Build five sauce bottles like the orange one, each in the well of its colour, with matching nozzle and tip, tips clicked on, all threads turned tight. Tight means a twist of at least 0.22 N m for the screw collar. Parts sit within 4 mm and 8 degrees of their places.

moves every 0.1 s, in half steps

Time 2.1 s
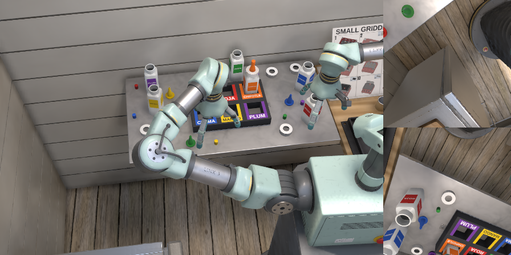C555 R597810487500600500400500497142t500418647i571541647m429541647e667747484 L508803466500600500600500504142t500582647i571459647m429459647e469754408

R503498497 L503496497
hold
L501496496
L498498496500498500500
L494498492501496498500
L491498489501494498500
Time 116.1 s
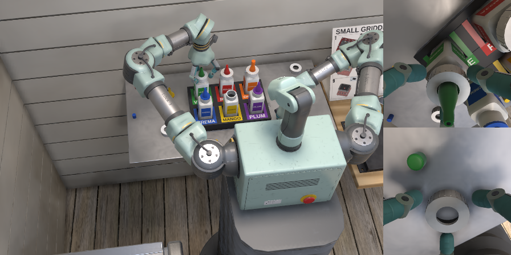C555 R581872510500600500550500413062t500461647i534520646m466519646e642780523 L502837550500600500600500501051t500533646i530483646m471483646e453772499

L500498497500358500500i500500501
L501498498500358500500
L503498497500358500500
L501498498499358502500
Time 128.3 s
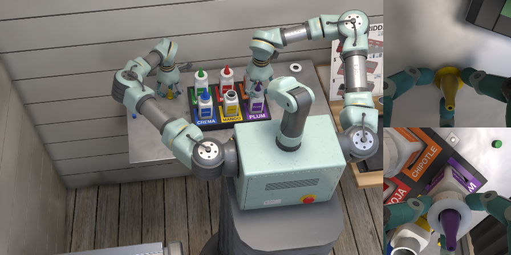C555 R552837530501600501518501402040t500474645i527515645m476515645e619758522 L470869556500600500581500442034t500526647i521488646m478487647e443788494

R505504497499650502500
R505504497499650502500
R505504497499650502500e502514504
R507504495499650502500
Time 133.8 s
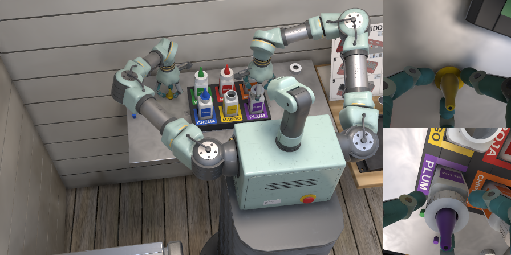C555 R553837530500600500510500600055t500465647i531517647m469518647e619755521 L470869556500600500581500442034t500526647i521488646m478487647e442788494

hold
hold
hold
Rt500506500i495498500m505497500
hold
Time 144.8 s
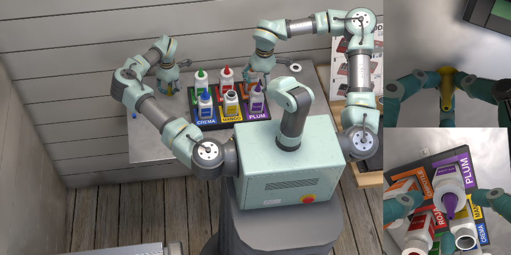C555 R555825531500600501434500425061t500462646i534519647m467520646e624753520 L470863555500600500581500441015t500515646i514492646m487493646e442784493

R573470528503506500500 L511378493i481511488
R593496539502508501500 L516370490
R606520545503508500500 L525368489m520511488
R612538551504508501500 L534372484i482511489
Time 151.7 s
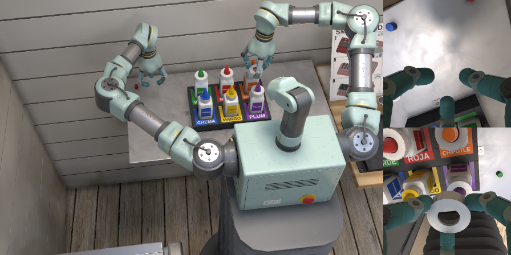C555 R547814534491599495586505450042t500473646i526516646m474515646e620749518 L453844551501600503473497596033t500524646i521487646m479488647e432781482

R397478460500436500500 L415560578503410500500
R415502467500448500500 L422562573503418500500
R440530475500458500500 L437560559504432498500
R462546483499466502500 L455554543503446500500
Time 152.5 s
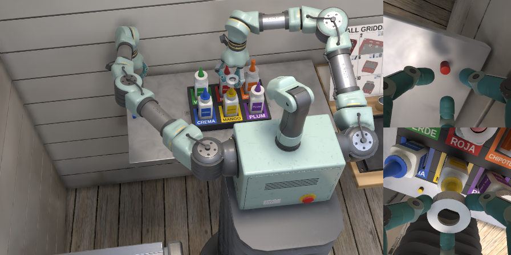C555 R528819528494599491600505493042t500473646i526516646m474515646e601753519 L435861568500600505419497559033t500524646i521487646m479488647e443794494

Ri481487491
hold
hold
hold
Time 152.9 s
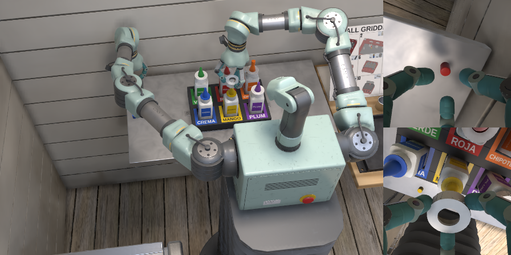C555 R528820527494599491600505494042t500473646i526515646m475515646e601753519 L435862568500600505419497558033t500524646i521487646m479488647e443794494

hold
R504496498 L505496497
R507498498 L507494495
L508494494
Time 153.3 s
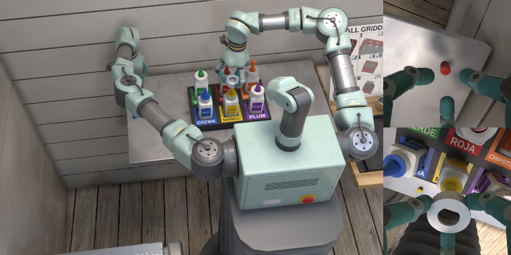C555 R529820528494599491600505494042t500473646i526515646m475515646e601753520 L435862568500600505419497558033t500524646i521487646m479488647e443794494

hold
hold
hold
R500508497500476500500 L504506498t500498500i498501500m502501500
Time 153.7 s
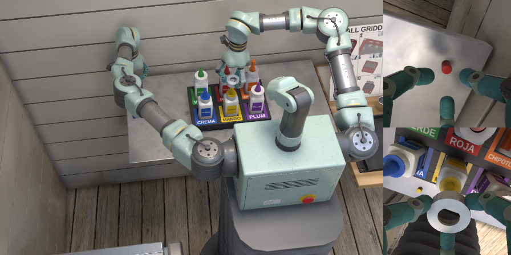C555 R529820528494599491600505494042t500473646i526515646m475515646e602753520 L436861568500600505419497558033t500524646i521487646m479488647e443794494

R498522496503450500500 L504516498t500496499i496503499m505503498
R498540496503422500500 L506530500t500499500i498501500m502501500
R498550496503406500500 L504538498499500502500t500495499i494503498m506504498
R500554494502398501500 L504538498t500501501i501500501m499499501
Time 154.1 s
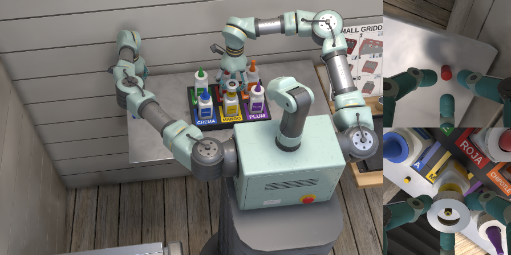C555 R528827527499600491592505538042t500473646i526515646m475515646e599756520 L436867568500600505419497558023t500520646i517490645m483490646e444796495

R501550496500392500500 L504534495
R504540495500380500500 L504520495
R504528495500368500500 L504512495
R502518494502358501500
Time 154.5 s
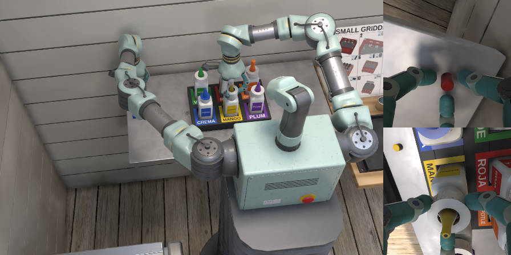C555 R529834527505600492545505589042t500473646i526515646m475515646e594759521 L436871568499600505419497559028t500522647i519489647m481489647e445799496

R502514494500354500500t500516494i479488491m518489492
R504510495500352500500
R504508495500356500500
R504504498500378500500
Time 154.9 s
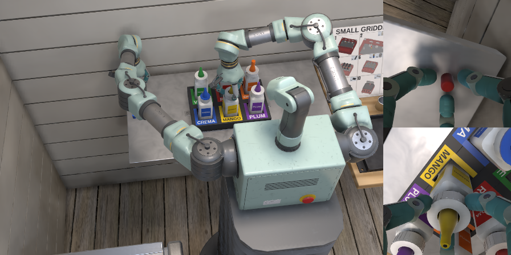C555 R529836527509600499463505593042t500473646i526516646m474514646e591758520 L436872568499600505419497558028t500522647i519489647m481489647e445799496

R504502498500408500500
R504502498500444500500i482485491m522493492
Ri485482492m524497492
Ri488479492m526500492
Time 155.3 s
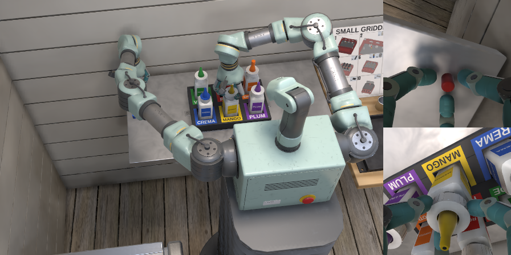C555 R529836527509600501436505576041t500474646i521521645m470508645e591757520 L436871568499600505419497558028t500522647i519489647m481489647e445799496

Ri489477492m527501492
Ri489476491m527503491
hold
R503500500500516500500t500523489i480471484m536498485
R503500500500550500500t500527486i475468479m540496480
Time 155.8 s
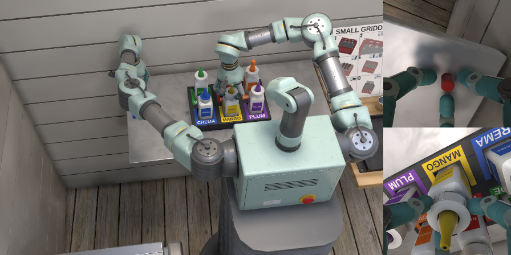C555 R529836527509600501438505578041t500474646i523519646m472509645e591757520 L436871568499600505419497558028t500522647i519489647m481489647e445799496

R503502500500586500500i474468478m540496480
R501502498500616500500
R500502497500632500500i468475479m535491481
R498504499500642500500i462481479m528487484
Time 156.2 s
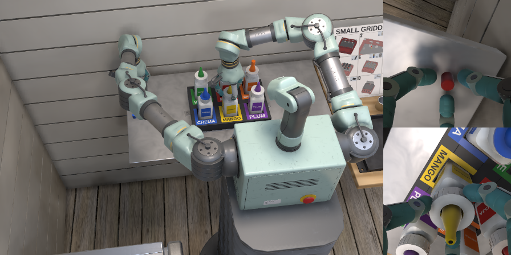C555 R529836527508600496491504600041t500475645i536506646m486519642e592759520 L436871568499600505419497559028t500522647i519489647m481489647e445799496

R500504500500644500500i456488479m519483488
R502504501500646500500t500524488i453492478m514479490
R504504501500646500500i452493478m514478490
R506504500500648500500i453492477m517478488
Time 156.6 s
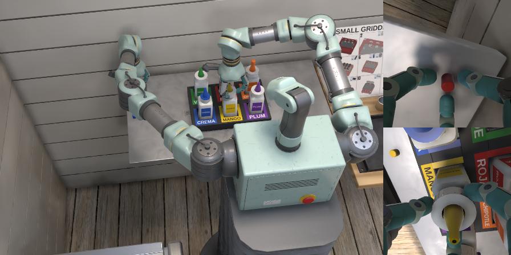C555 R528836527502600492568504574040t500476645i534510646m482518644e595761522 L436871568499600505419497558028t500522647i519489647m481489647e445799496

R504504498497648500500i456488477m522479485
R503504497499648502500t501523488i459482476m528482482
R504504498499648502500t501524488m532484481
R506502500500646500500t501524488i464479478m534486481
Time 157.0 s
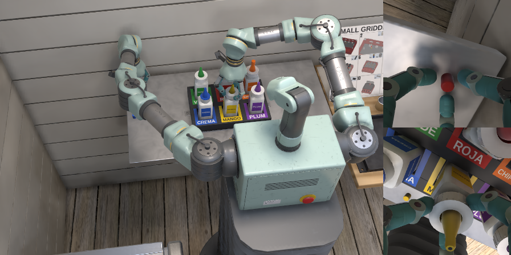C555 R528836527495600493600505498040t500476645i527516645m475514645e600763523 L436872568499600505419497558028t500522647i519489647m481489647e445799496

R506502500499646502500
R506502500499648502500
R505502497499648502500
R505502497500648500500i463481479
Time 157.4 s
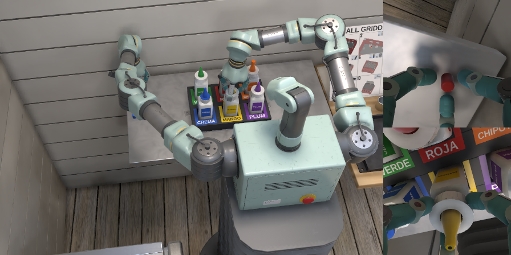C555 R528836528491600499565505424040t500476645i528515645m476515645e603763524 L436871568499600505419497558028t500522647i519489647m481489647e445799496

R504502495500648500500
R504502495500648500500
R504502495500648500500t501523489m532485482
R504504495500648500500
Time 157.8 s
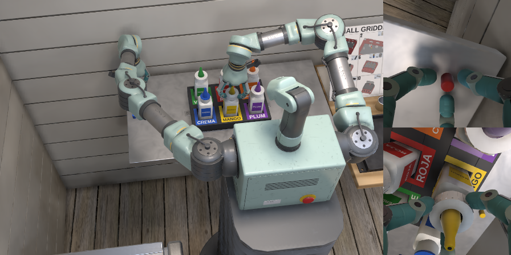C555 R529836528493600506486505401040t500476645i528515646m476515645e602763524 L436871568499600505419497558028t500522647i519489647m481489647e445799496

R504504495500648500500
R502502494500646500500t501523489i462482479
R502502494500646500500
R502502494500648500500
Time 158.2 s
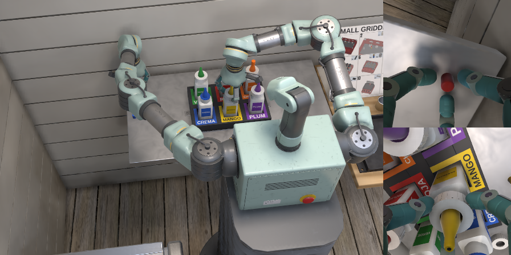C555 R529837528500600509417505444040t500476645i528515646m476515645e598764523 L436871568499600505419497558028t500522647i519489647m481489647e445799496

R501502496501636498500
R501502496501612498500t501523489i462482478
R501502496501578498500
R501502496500544500500
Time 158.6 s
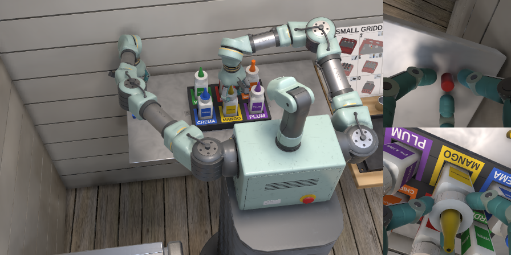C555 R529837527506600507400505508040t500476645i528515646m476515645e595766523 L436871568499600505419497558028t500522647i519489647m481489647e445799496

hold
R503502497500508500500
hold
Rt501522489i462483478m533486482
